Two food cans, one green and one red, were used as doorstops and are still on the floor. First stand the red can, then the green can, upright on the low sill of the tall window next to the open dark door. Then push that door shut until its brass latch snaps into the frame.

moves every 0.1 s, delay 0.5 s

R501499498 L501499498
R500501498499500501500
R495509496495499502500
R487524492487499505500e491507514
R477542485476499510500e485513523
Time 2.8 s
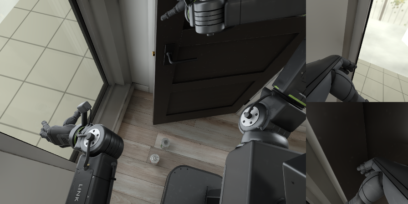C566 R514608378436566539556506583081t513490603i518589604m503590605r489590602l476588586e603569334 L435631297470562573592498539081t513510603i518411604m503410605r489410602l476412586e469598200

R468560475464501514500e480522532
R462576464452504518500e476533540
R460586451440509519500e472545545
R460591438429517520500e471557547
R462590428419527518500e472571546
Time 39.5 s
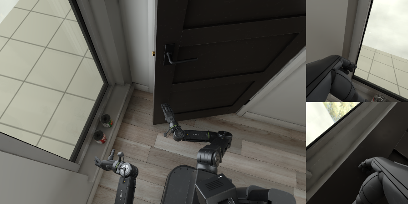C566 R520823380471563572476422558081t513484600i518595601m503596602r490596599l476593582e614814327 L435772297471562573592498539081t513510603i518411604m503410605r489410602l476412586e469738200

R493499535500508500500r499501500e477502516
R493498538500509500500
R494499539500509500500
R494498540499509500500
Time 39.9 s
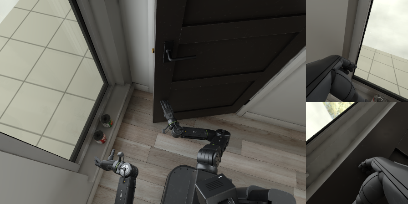C566 R519823387473563573478422559081t513484600i518595601m503596602r490596599l476593582e612814329 L435772297471562573592498539081t513510603i518411604m503410605r489410602l476412586e469738200

R495498540499509500500
R496498540499509500500e474498515
R497498540500509500500e474496515
R497498540500509500500e474496515
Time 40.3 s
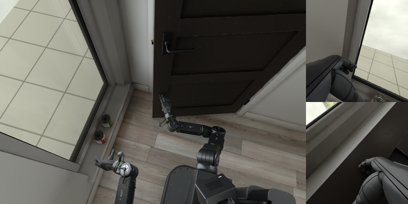C566 R517823399480563575484423561081t513484600i518595601m503596602r490596599l476593582e605815334 L435772297471562573592498539081t513510603i518411604m503410605r489410602l476412586e469739200

R498498540500509500500e473496513
R499498540499509500500e472496513
R499498540499509500500e472495512
R500498540499509500500
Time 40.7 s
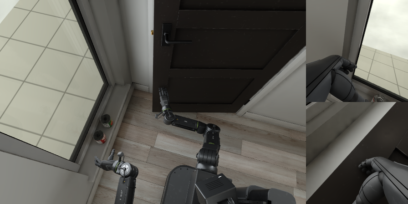C566 R515823412488564576490423564081t513484600i518595601m503596602r489596599l476593582e596816339 L435772297471562573592498539081t513510603i518411604m503410605r489410602l476412586e469738200

R501498540500509500500
R502498539500508500500
R503498537500508500500
R503498534499507500500
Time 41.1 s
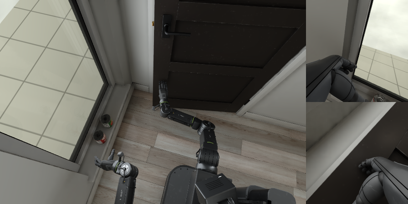C566 R515822424495564576496424564081t513484600i518595601m503596602r489596599l476593582e588814344 L435772297471562573592498539081t513510603i518411604m503410605r489410602l476412586e469738200

R503498531499507500500
R502498526500506500500
R502498523500505500500
R502499518500504500500
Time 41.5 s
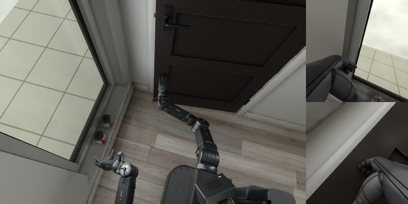C566 R516822439504565576503424565081t513484600i518595601m503596602r489596599l476593582e578812348 L435772297471562573592498539081t513510603i518411604m503410605r489410602l476412586e469739200

R503499515500504500500
R502499512
R502498510500503500500
R502498509
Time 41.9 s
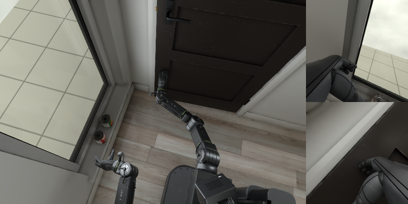C566 R517822450510566575508425565081t513484600i518595601m503596602r489597599l476593582e569809350 L435772297471562573592498539081t513510603i518411604m503410605r489410602l476412586e469738200

R502498509500502500500
R502499511500502501500
R503500512499502501500m500503500r501502499
R503500512
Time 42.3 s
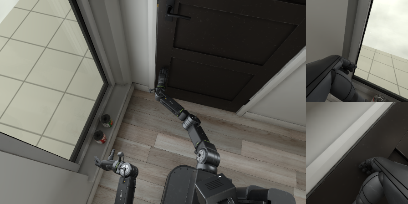C566 R518822455513566574511425565081t513484600i518595601m503596602r489597599l476593582e563807352 L435772297471562573592498539081t513510603i518411604m503410605r489410602l476412586e469738200

R503500511499501500500m500504499
R502500508499501500500
Rm500503499
R502499503m500505500
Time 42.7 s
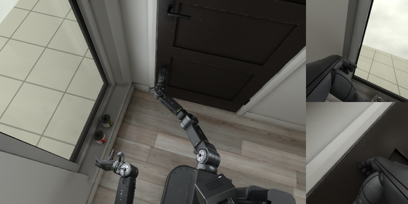C566 R518822458515565574513424564081t513484600i518595601m503593602r489594600l476593582e559805352 L435771297470562573592498539081t513510603i518411604m503410605r489410602l476412586e469738200

R502500502
hold
Rm501507499
R501500495r500503499
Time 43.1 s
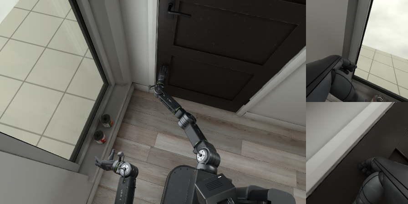C566 R519822460517565574514424564081t513484600i518595601m503593602r490595599l476593582e555802353 L435772297471562573592498539081t513510603i518411604m503410605r489410602l476412586e469739200

R501500482m501508499
R500499466r500501500
R499498450m500501499r500499500e538526488
R499499441m500496500
R498500439e528531477
R499500445e515534471
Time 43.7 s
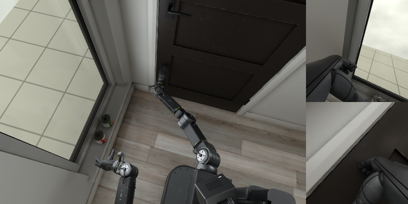C566 R519822460517565574514424563081t513484600i518595601m503594602r490596599l476593582e555802353 L435772297471562573592498539081t513510603i518411604m503410605r489410602l476412586e469739200

R500499456e505532470
R501498470e500523476
R502499483
R501499492
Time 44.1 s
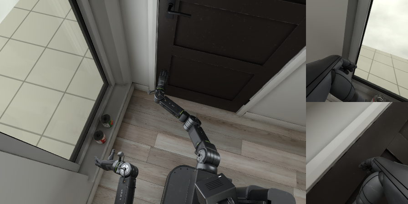C566 R518822447516566574514425564081t513484599i518595601m504599601r490596599l476593582e566810350 L435771297471562573592498539081t513510603i518411604m503410605r489410602l476412586e469738200

hold
hold
hold
hold
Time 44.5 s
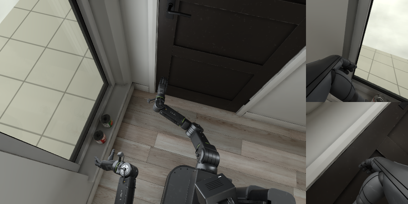C566 R517822432516566573514425565081t513484599i518595601m504597601r490596598l476593582e570820341 L435772297471562573592498539081t513510603i518411604m503410605r489410602l476412586e469739200

hold
hold
hold
hold
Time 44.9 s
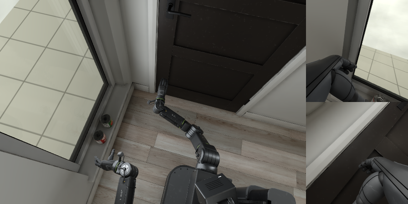C566 R517822430516566573514425565081t513484599i518595601m504597601r490596598l476593582e569821339 L435772297471562573592498539081t513510603i518411604m503410605r489410602l476412586e469738200

hold
hold
hold
hold
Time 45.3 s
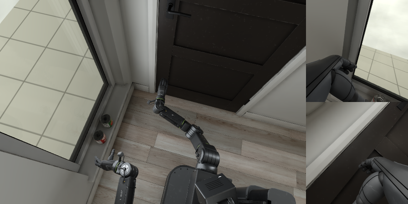C566 R517822430516566573514425565081t513484599i518595601m504597601r490596598l476593582e569821339 L435772297471562573592498539081t513510603i518411604m503410605r489410602l476412586e469738200

hold
hold
hold
hold
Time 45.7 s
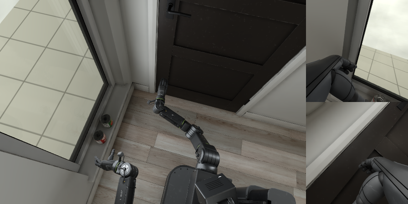C566 R517822430516566573514425564081t513484599i518595601m504597601r490596598l476593582e569821339 L435772297471562573592498539081t513510603i518411604m503410605r489410602l476412586e469738200

done
